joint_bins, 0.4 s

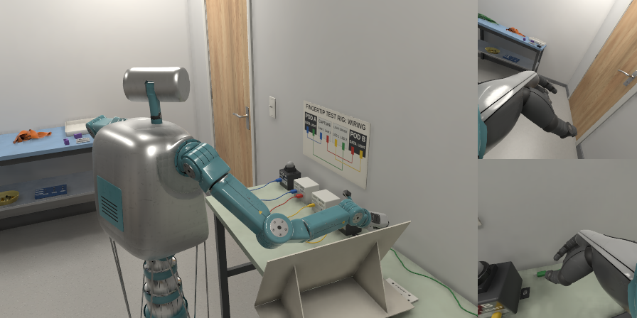R joints 23 45 1 70 52 -40 46, 589 -532 83, 52 44 -73, 65 -76 0, 16, tips 15 25 125, 15 69 126, 6 43 74. L joints 53 87 -119 137 -35 -96 -150, 317 452 114, 91 0 -42, 0 -100 0, 57, tips 15 2 124, 15 -96 125, 6 -44 74. Torso joints 336. Base. Camera -621 -1184 849, 62 70 -35, 74 -67 -4

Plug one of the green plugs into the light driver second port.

139 123 122 103 140 138 106 43 128 128 128 128 128 128 128 128 128 128 128 128 128 128 128 128 150 128 128 128 128 128 128 128 128 128 128 128 128 128
